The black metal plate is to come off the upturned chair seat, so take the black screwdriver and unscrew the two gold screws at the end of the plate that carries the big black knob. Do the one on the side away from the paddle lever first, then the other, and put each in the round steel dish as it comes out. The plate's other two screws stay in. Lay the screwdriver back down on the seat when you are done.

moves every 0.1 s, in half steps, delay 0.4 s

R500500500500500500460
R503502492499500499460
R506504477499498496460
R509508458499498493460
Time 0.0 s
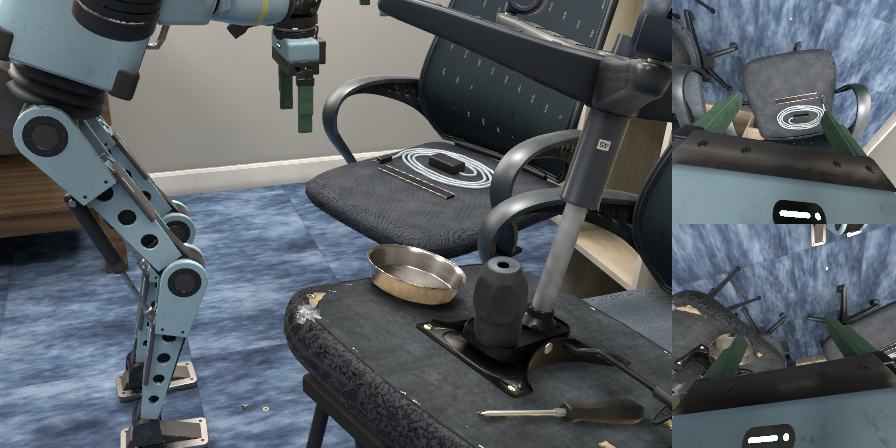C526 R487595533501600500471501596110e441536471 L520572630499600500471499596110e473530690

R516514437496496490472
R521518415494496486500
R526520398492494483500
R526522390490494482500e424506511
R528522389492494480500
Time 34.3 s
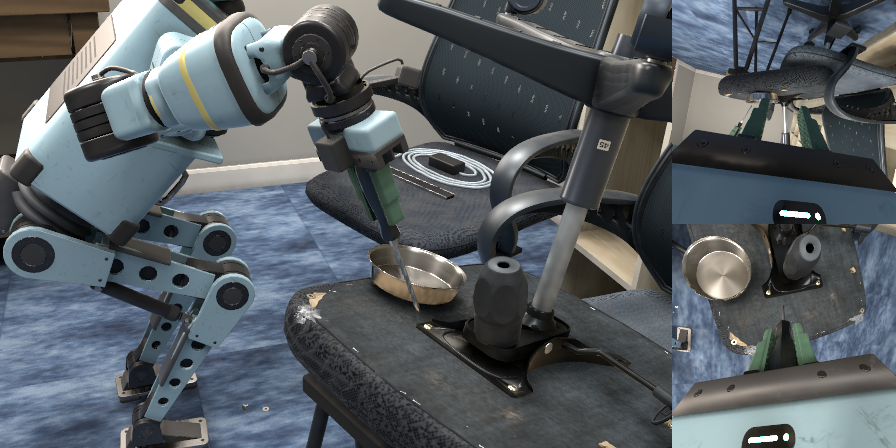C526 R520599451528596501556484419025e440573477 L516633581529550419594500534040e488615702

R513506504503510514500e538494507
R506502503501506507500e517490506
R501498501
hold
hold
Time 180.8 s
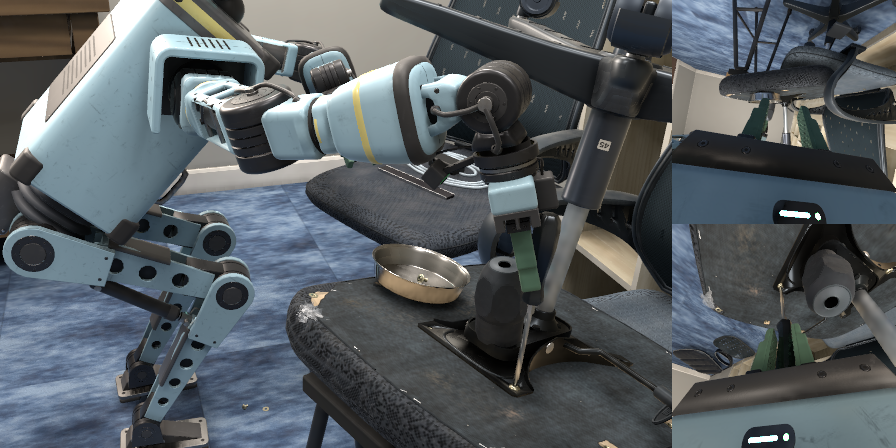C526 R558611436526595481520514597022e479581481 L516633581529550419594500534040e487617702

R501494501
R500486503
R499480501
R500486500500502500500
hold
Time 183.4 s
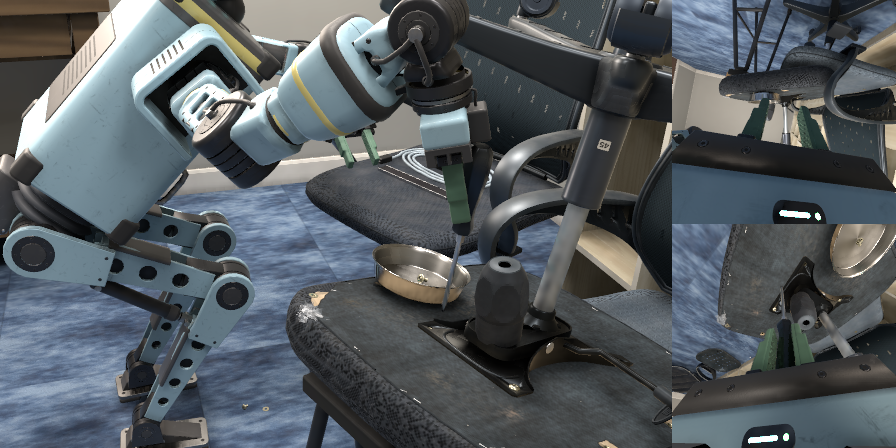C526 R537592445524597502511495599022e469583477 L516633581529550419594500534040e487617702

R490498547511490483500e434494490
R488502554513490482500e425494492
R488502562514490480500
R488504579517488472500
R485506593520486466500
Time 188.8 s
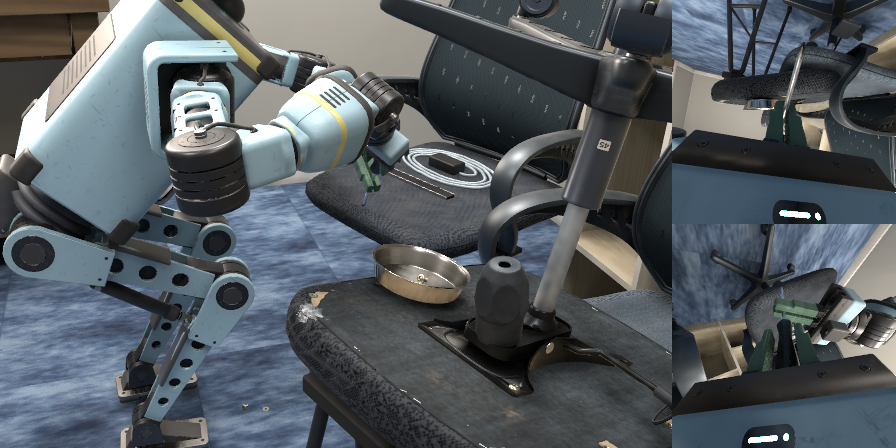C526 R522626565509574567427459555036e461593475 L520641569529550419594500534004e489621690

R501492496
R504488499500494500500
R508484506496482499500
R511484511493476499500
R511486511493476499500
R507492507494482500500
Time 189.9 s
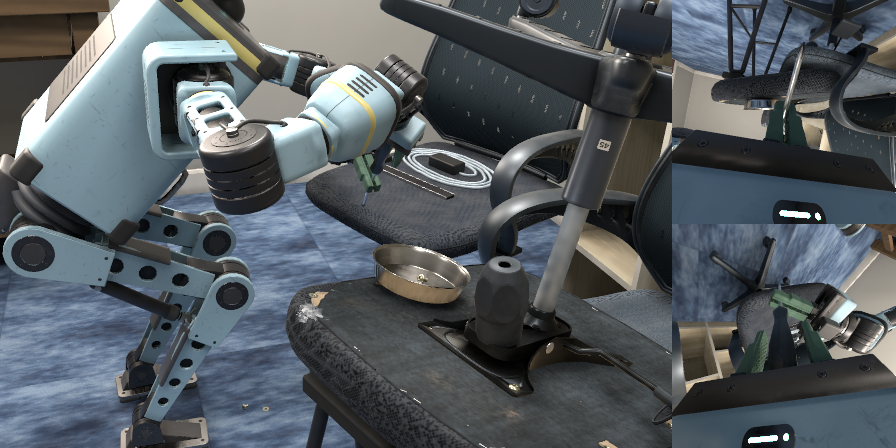C526 R524622567497577564418462542048e473593477 L520641569529550419594500534004e489621690

R503502503496508507500
R504506504496508507500
R501508504
R499508504
R499508504
R499508504
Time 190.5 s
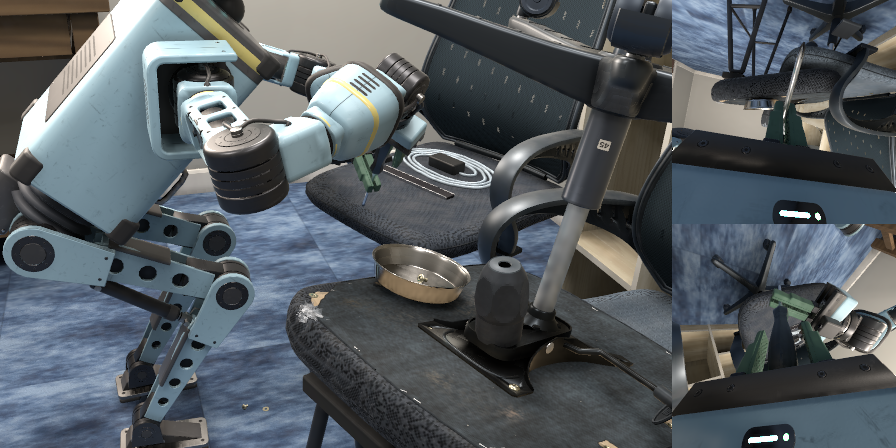C526 R525623567497578563421460546048e474593478 L520641569529550419594500534004e489621690

R500500500 L500500500
hold
hold
hold
hold
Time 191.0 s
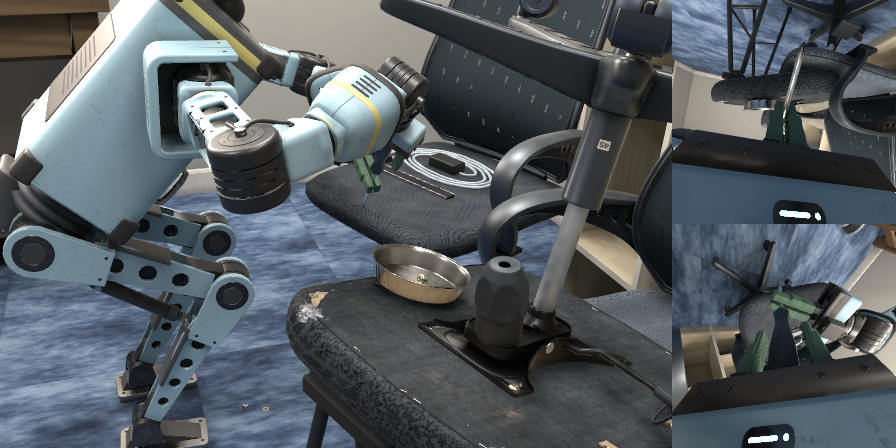C526 R525624568497578562421460546048e474593478 L520641569529551419594500534004e489621690

hold
R499500499500500500460
R499498499500500500460
R497500500500500500460
R499500501500500500468
hold
R500502500
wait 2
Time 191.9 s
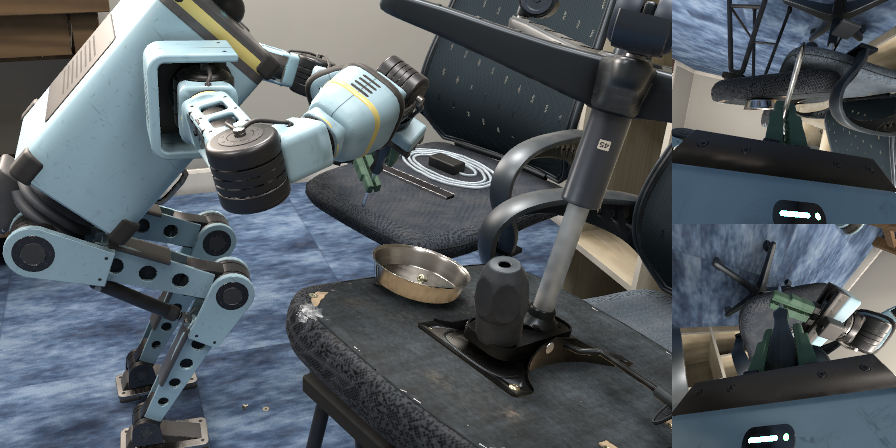C526 R525624568497578563421460546026e474593478 L520641569529550419594500534004e489621690

L500498500500500500536
hold
hold
hold
hold
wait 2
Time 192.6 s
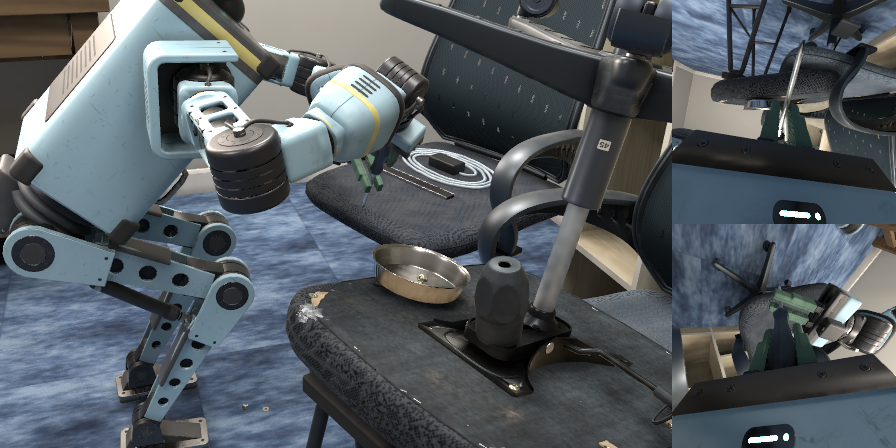C526 R525624568497578563421459546026e474593478 L520641569529551419594500534027e489621690

L497496506
L494490514
R501498496 L490484527
R504494487 L487478535
R506490472500504500500 L486476539
R505484459500508497500 L484476538
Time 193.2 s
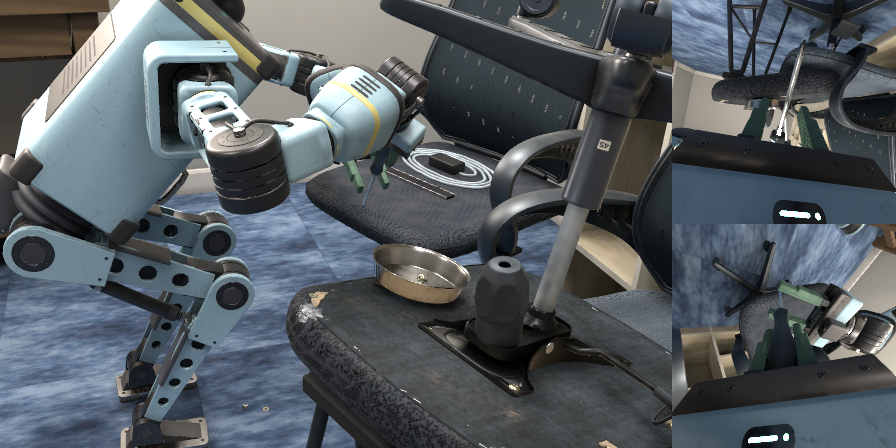C526 R525624568497578563421460546026e474593478 L520640570529551419594500534040e489620691

R502474445501514496500 L488482528
R498462429501520493500 L493488518
R491452416503528489500 L497494508
R485444411506534486500e391510489
R482440405509538486500
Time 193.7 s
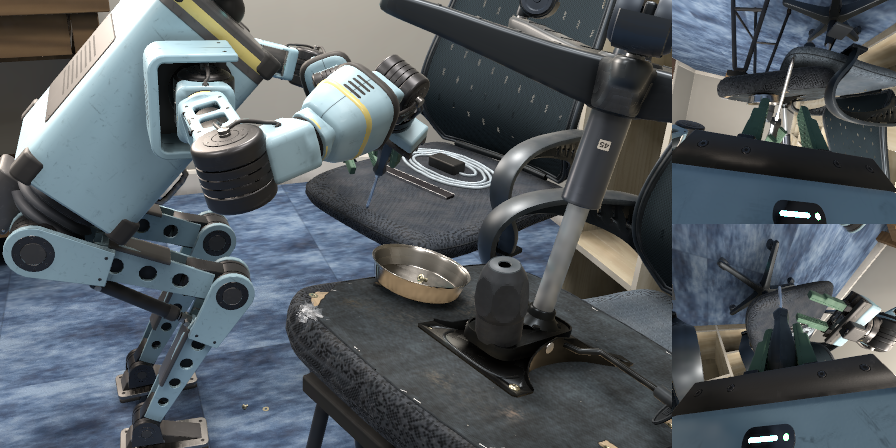C526 R526620559502578563423461551026e466593476 L516634580529550419594500534040e487618700

R484440404509538486500 L500502500
R484440404507538487500
R485440402507536487500e428518512
R490444398507534490500e445512512
R495446395504534493500e462504510
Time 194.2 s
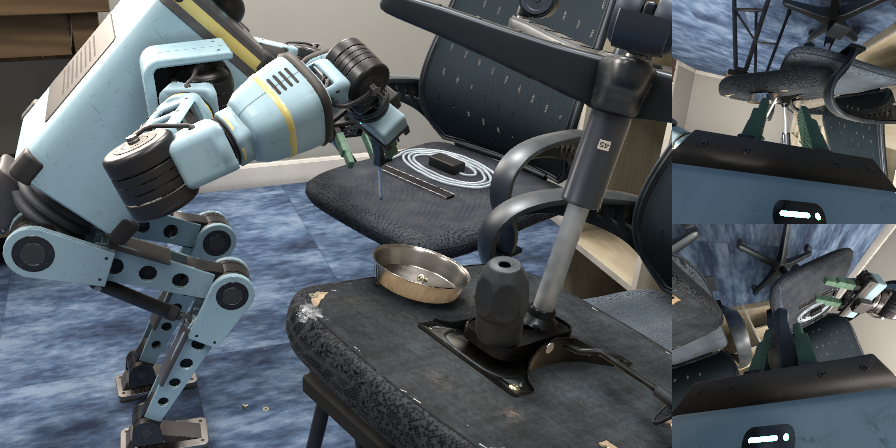C526 R522605534532572562438466571026e438595474 L516634581529551419594500534040e487618702

R500450394500534497500e477492505
R502456391496532501500e493484501
R507466390493532507500 L500500500
R512474390491530514500
R518484390487530521500
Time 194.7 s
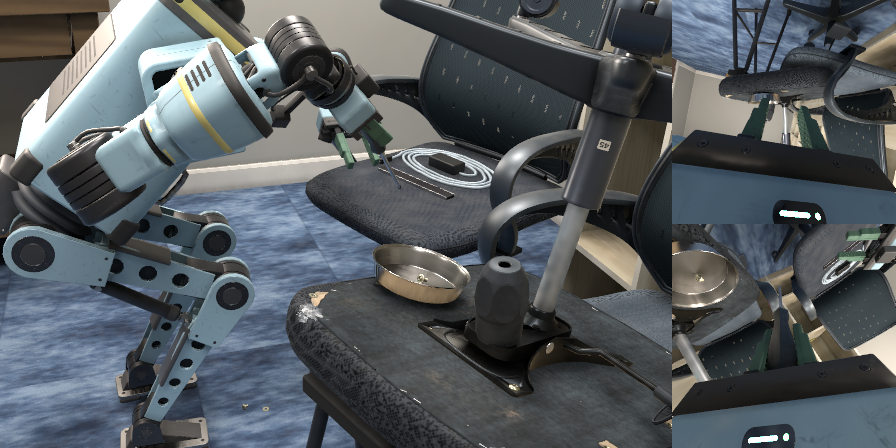C526 R519590506556566551462466586026e424597477 L516634581529551419594500534040e487618702

R521492390483530525500
R522498388480530528500
R525500388480530531500
R528504391479530530500
R533510397479530527500
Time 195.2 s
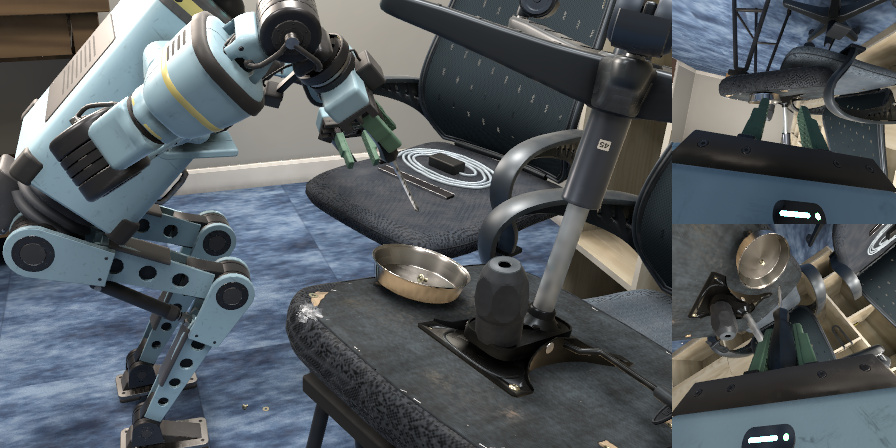C526 R522584475557578527492472596026e429585476 L516634581529551419594500534040e487618702

R543522407480530525500
R553536423480530522500
R556542443481526518500e576498506
R551542461486522514500e571512506
R548542469487518513500
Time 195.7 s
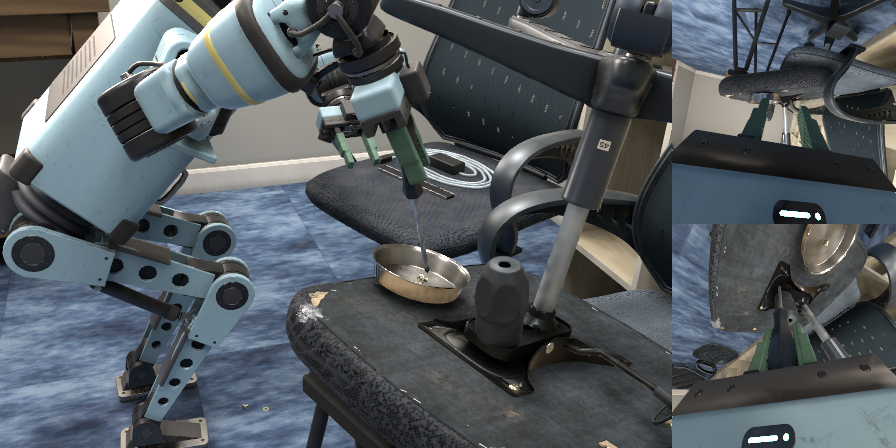C526 R529585447538593500524491597026e448573476 L516634581529551419594500534040e487618702

R547540476490516510500
R541532482493514507500
R538528485494512506500
R537528486493512504500
R540528492494514503500
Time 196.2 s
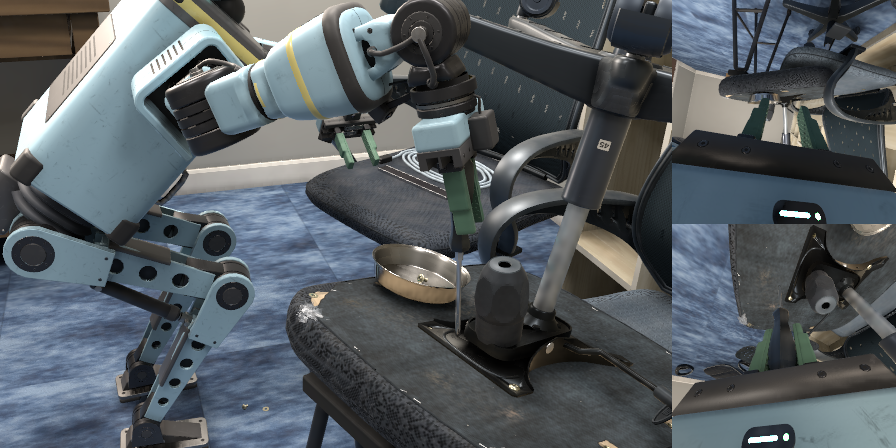C526 R542596436523596482544507590026e467574479 L516634581529551419594500534040e487618702

R542526498496516501500
R544524502500516500500
R541518505501514499500
R532514507500510497500
R523510506500506497500
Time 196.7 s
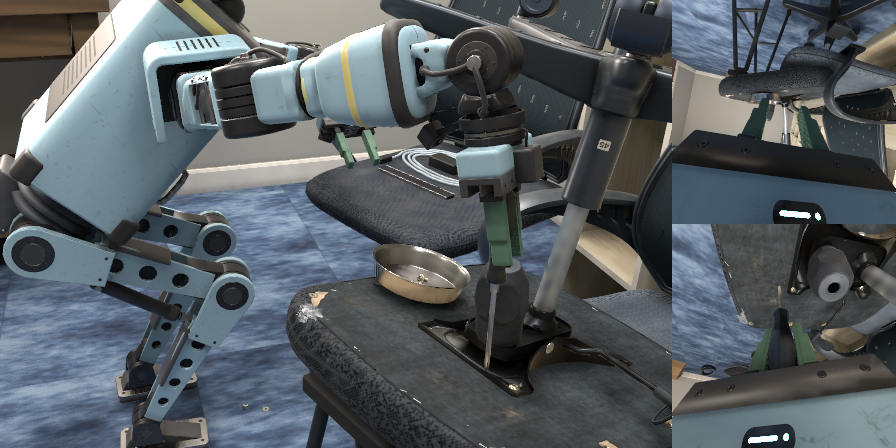C526 R553603433516595475555513583025e479570484 L516634581529551419594500534040e487618702

R513506504501504499500
R506500503501502499500
hold
R499500499
hold
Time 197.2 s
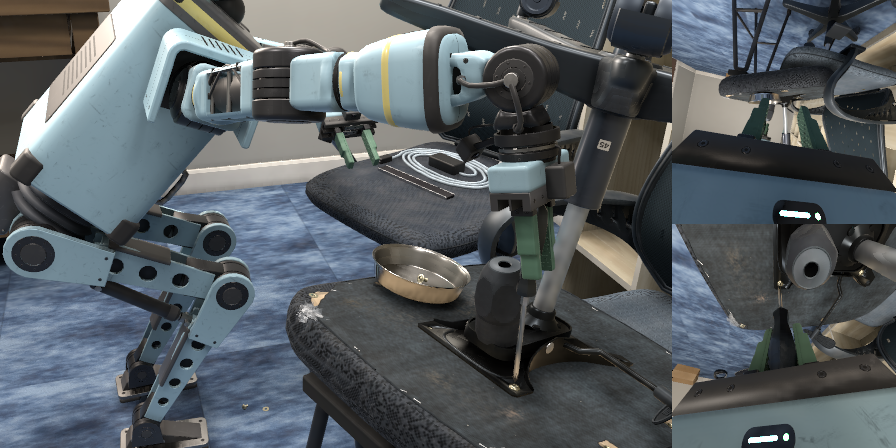C526 R560607434515595474562511578025e488569489 L516634581529551419594500534040e487618702

R500500500
R500500500
R497504500
R496508499
R496510499
R497510497
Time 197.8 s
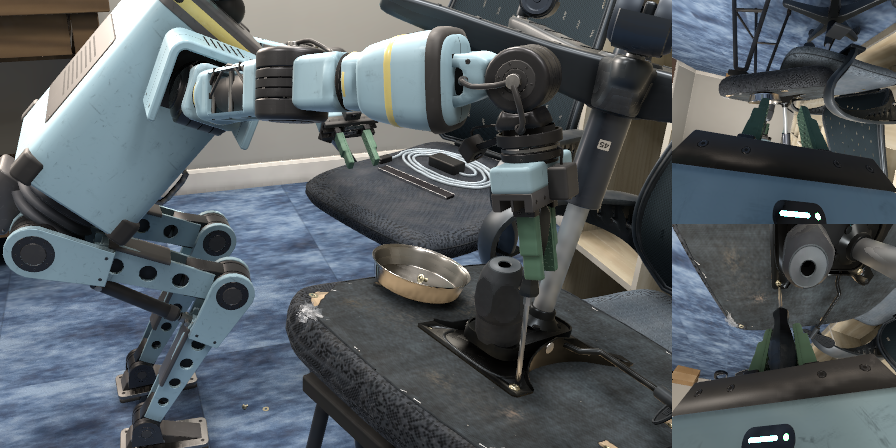C526 R560607434516595475562511578025e488569489 L516634581529551419594500534040e487618702

R497510497
R499510499
R500498500
hold
hold
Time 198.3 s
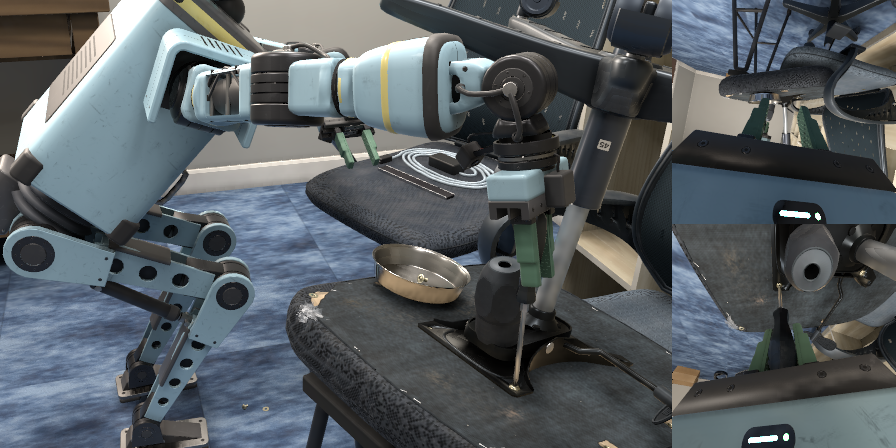C526 R560609434516596475562510578025e486570487 L516634581529551419594500534040e487618702

hold
hold
hold
R499506499
R500512497
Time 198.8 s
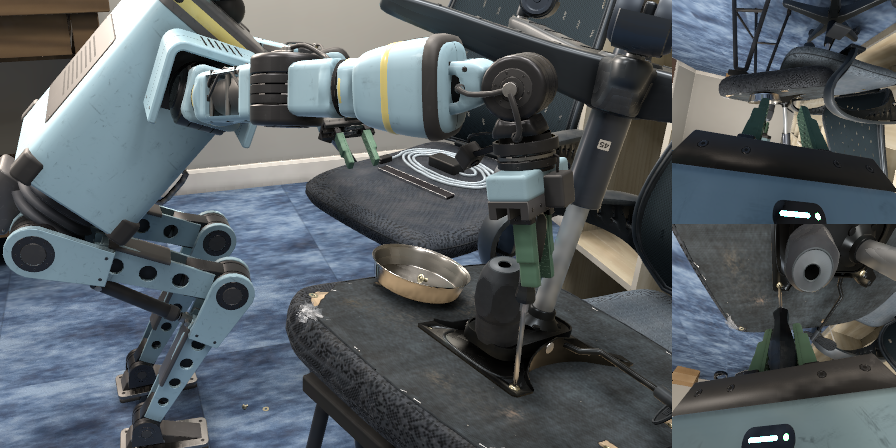C526 R560609434516595475562510578025e486570488 L516634581529551419594500534040e487618702

R500514494500496503500
R501518496500490503500
R501520499500478503500
R501520499500464506500
R503520500501454507500
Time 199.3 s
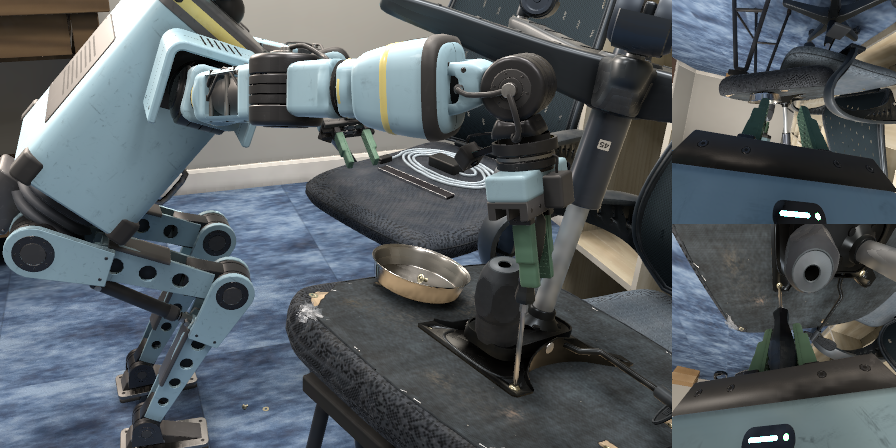C526 R560609434516596475561510578025e487570488 L516633581529550419594500534040e487618702

R503520503500450508500
R501520504500444508500
R501520504500444508500
R501520501500462506500
hold
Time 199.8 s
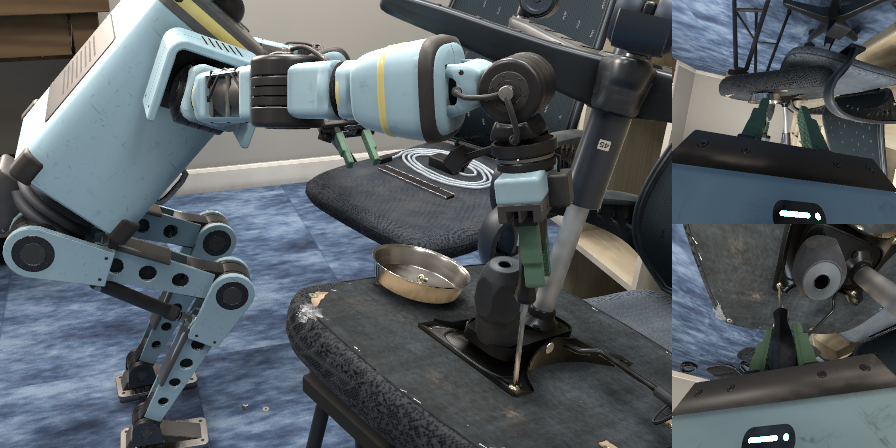C526 R560609435519596480535513593025e487571487 L516634581529550419594500534040e487618702

hold
R500520500500468506500
R500520506498444510500
R499520507497432511500
R497522508497430514500
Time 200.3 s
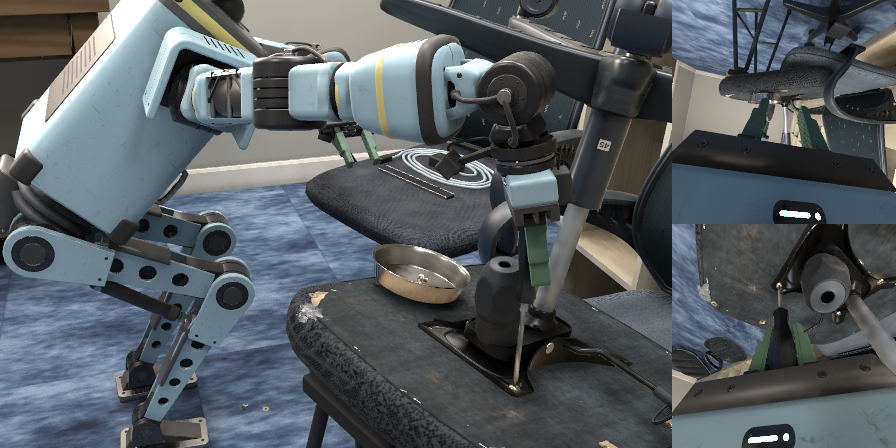C526 R561609437520597484511514598026e487572488 L516634581529550419594500534040e487618702

R498522510497430514500
R500522508496436516500
R499522504497456511500
R499520499500480506500
hold
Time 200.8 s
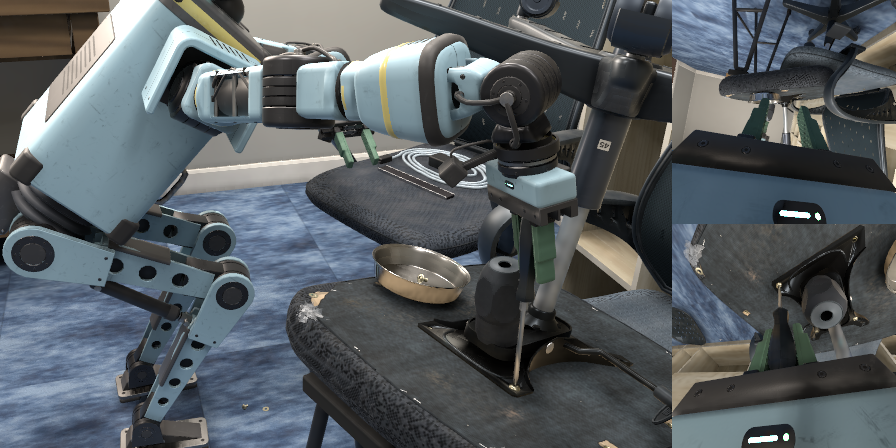C526 R561610440517598491458515590026e491572490 L516633581529550419594500534040e487618702

hold
R499512496501500501500
R499504496501504499500
R499496496501506499500
R500488497501514496500
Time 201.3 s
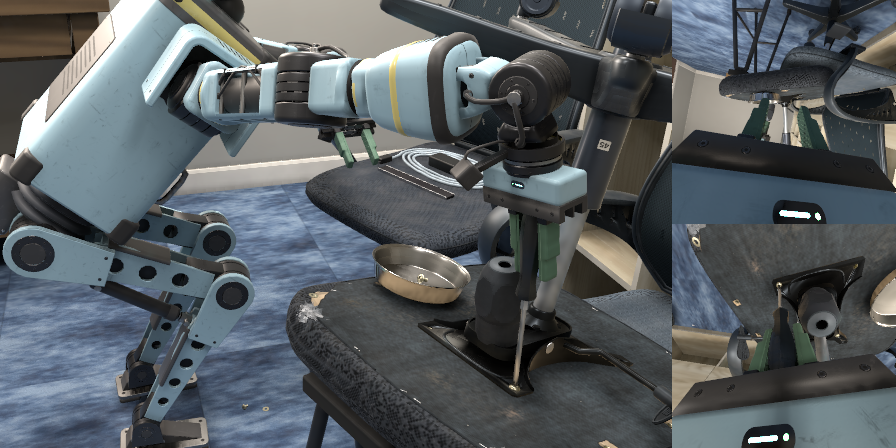C526 R561610441514599492443514581026e495572492 L516633581529550419594500534040e487618702

R501486493503546492500
R500488483504576484500
R500494480504592482500
R499498482506596483500
R497498483503598486500
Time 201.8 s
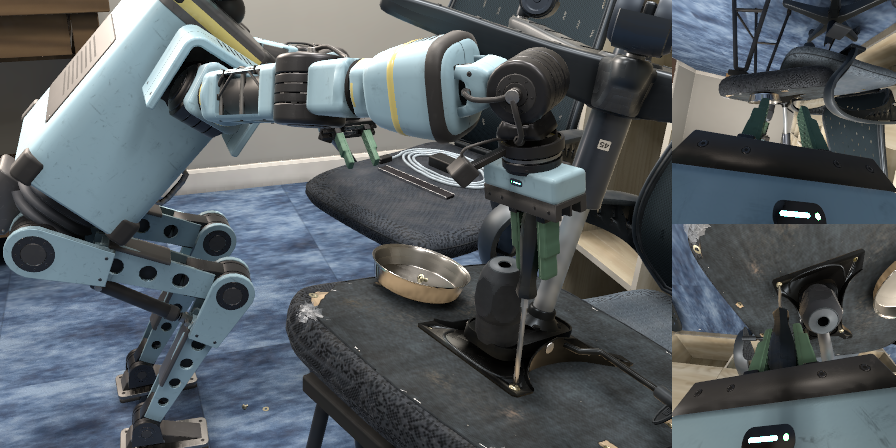C526 R561608440516598491460515590026e493571491 L516634581529551419594500534040e487618702

R496498484502598487500
R494498489500590489500e501486504
R494498491500578492500
R496498496500546494500
R500498500500516497500
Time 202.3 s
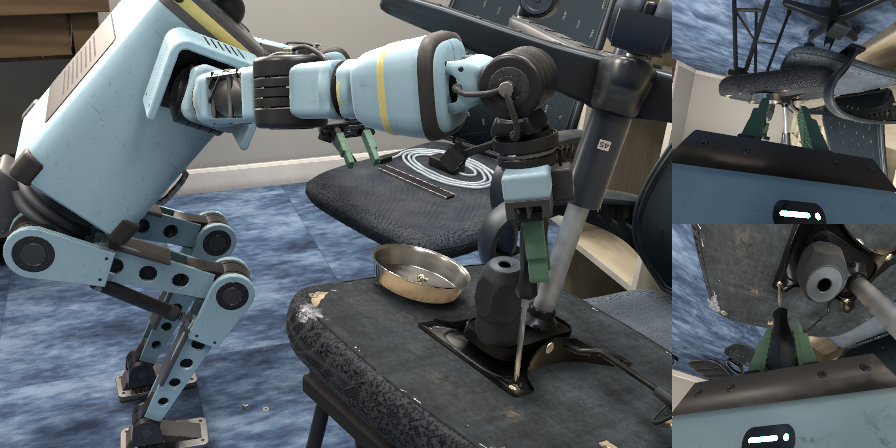C526 R560608435517596478547512587025e487571488 L516634581529551419594500534040e487618702

R500500500
hold
hold
R499504499
R499510499
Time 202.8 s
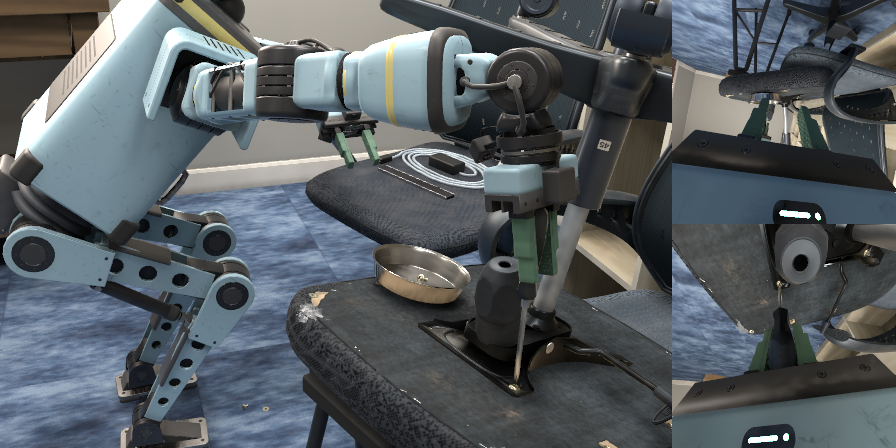C526 R560607433513595472576509564025e488569489 L516634581529551419594500534040e487618702

R499514499
R499514499
R497518497499496501500
R499528496500492503500
R500538494500492503500
R500546492501492504500
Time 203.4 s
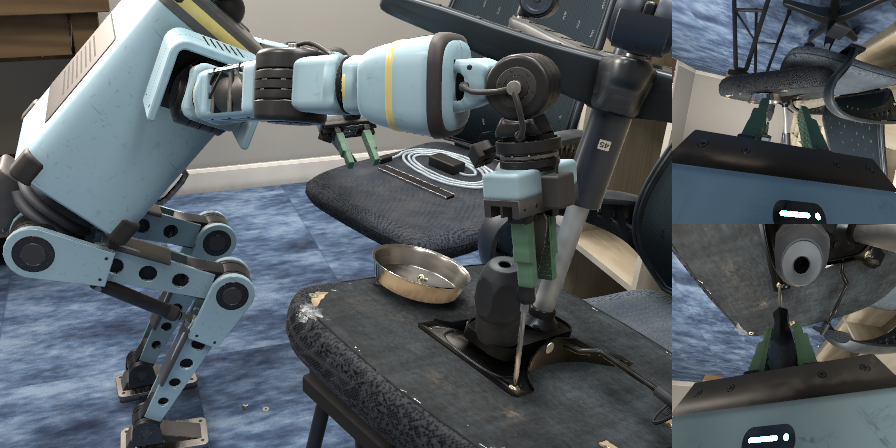C526 R559609433513595472576508565025e487570488 L516634581529551419594500534040e487618702

R499548490503494503500
hold
hold
R500548489
hold
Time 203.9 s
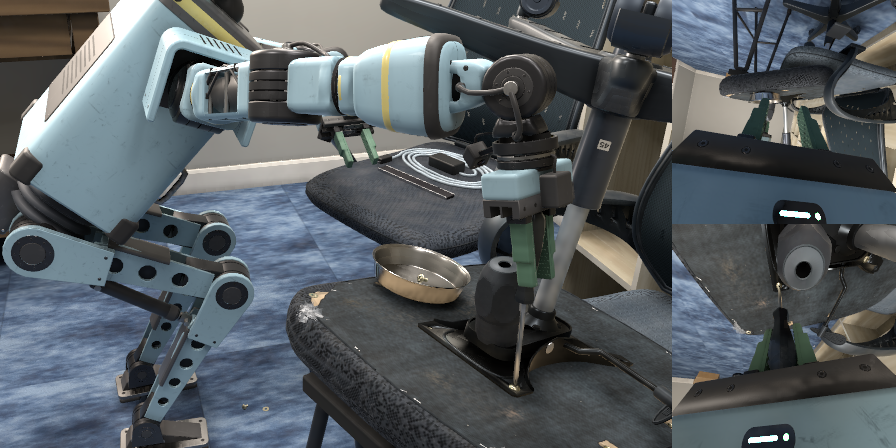C526 R559609434514595472572510569026e486570488 L515633582529550419594500534040e487618702

R500548489503494503500
R502548490503468506500
R503548494503438509500
R504548499501414513500
R506548503501404516500
R504548499501434510500
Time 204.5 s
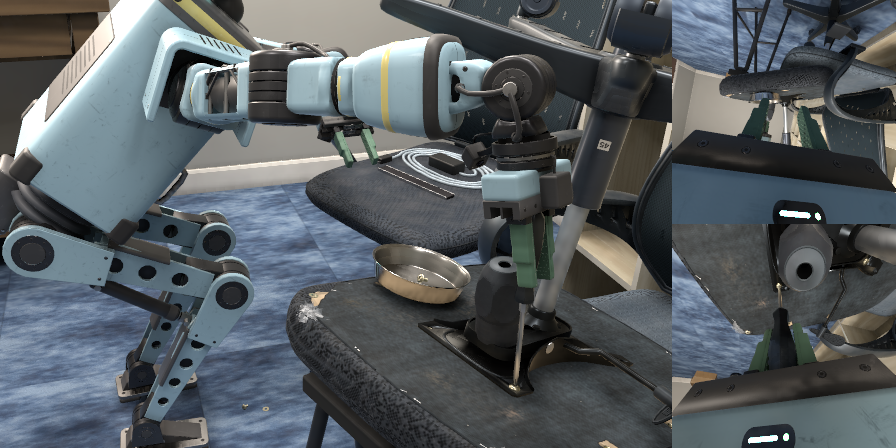C526 R559609434515595473569510572025e486571487 L515633582529550419594500534040e487618702

R501548493501470504500
hold
hold
R501548493503472506500
R501550496503450509500
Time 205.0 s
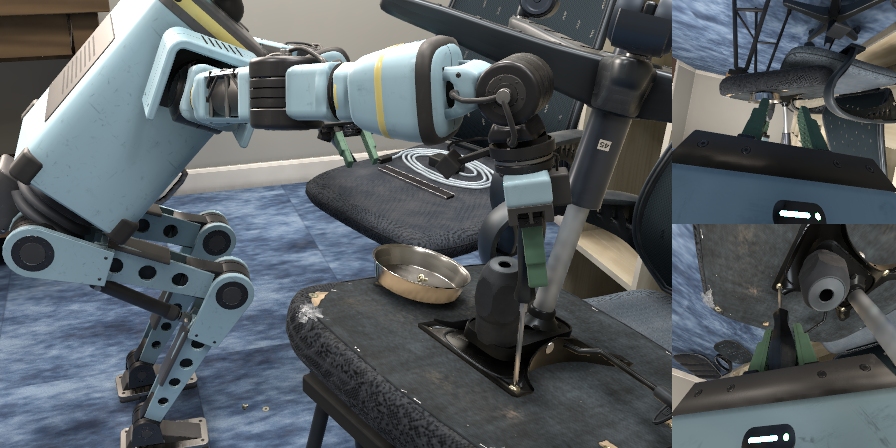C526 R560610437520596482516515598026e486572487 L515633582529550419594500534040e487618702

R501550499503438511500
R500550497501440513500
R499550496501460507500
R497550491503480503500
hold
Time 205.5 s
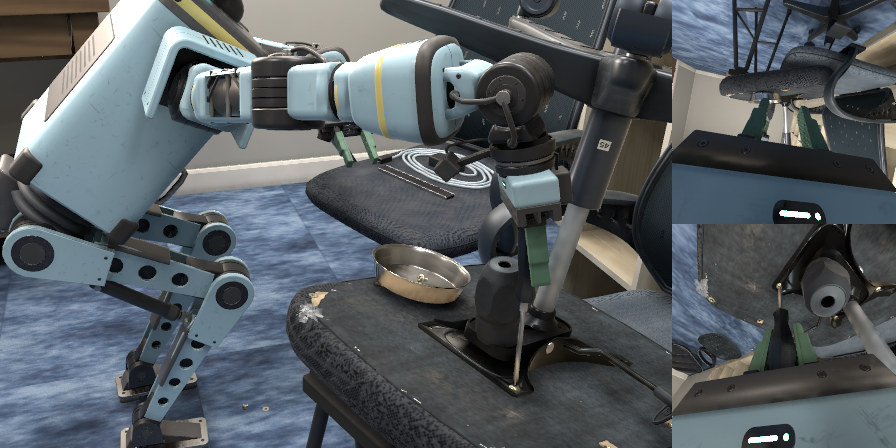C526 R560610438520597486495516599026e489572489 L515633582529550419594500534040e487618702

R500548489
hold
hold
R499550493503476506500
R499550496501458510500
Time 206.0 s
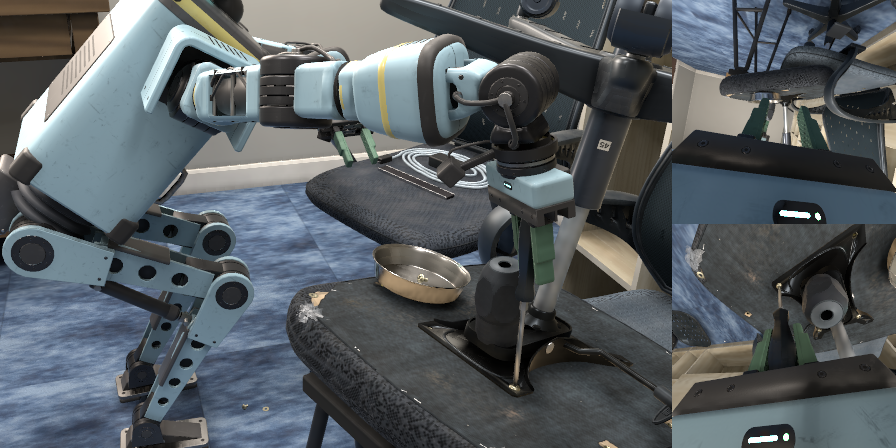C526 R561610439518598489473516595026e490572489 L515633582529550419594500534040e487618702

R497550497500452511500
R499550496500456511500
R497550491503470509500
hold
hold
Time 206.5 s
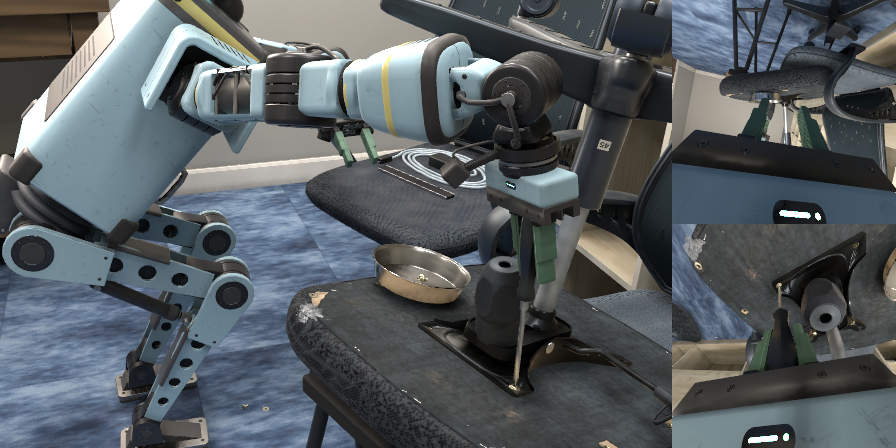C526 R561610440516598490456516589026e493572491 L515633582529550419594500534040e487618702

hold
R497536489504498501500
R497524491503502500500
R497512494503504500500
R499502496501504499500
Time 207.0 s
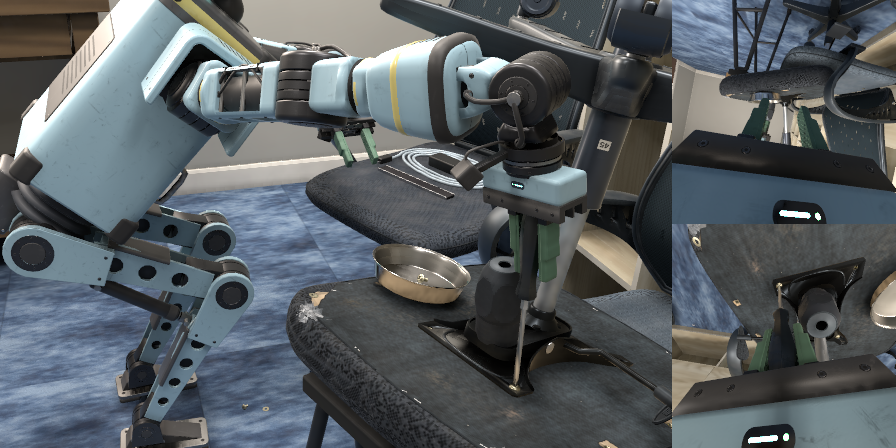C526 R561611441514599492443515581026e495572493 L515633582529550419594500534040e487618702

R500496500500506500500
R501490499500514497500
R501488493503544489500
R502492484506574483500
R499496482506586483500
